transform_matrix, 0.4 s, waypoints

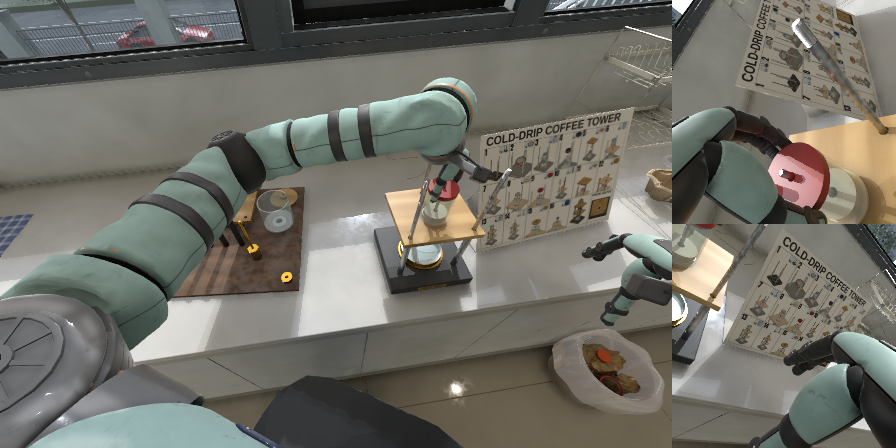R 398 -227 1053, 0 0 -100, 100 0 0, 81, tips 13 -10 103, 18 89 104, 3 90 105. L 543 -11 1035, -1 1 -100, -94 35 1, 55, tips 13 -4 105, 20 -72 105, 5 -72 105. Base. Head 22 45. Camera 123 29 1384, 58 27 -77, 37 -93 -4
right matrix: 0.001 1.000 -0.001 0.398 1.000 -0.001 0.004 -0.227 0.004 -0.001 -1.000 1.053; gripper: 0.081; thumb: 0.013 -0.010 0.103; index: 0.018 0.089 0.104; middle: 0.003 0.090 0.105
left matrix: -0.347 -0.938 -0.007 0.543 -0.938 0.347 0.006 -0.011 -0.003 0.009 -1.000 1.035; gripper: 0.055; thumb: 0.013 -0.004 0.105; index: 0.020 -0.072 0.105; middle: 0.005 -0.072 0.105
base: 0.000 0.000 0.000
head: 0.386 0.781

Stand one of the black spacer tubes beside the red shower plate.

right matrix: 0.001 1.000 -0.001 0.398 1.000 -0.001 0.003 -0.227 0.003 -0.001 -1.000 1.053
left matrix: -0.347 -0.938 -0.008 0.544 -0.938 0.347 0.006 -0.011 -0.003 0.009 -1.000 1.034; gripper: 0.069; thumb: 0.013 0.001 0.105; index: 0.020 -0.079 0.105; middle: 0.005 -0.080 0.105
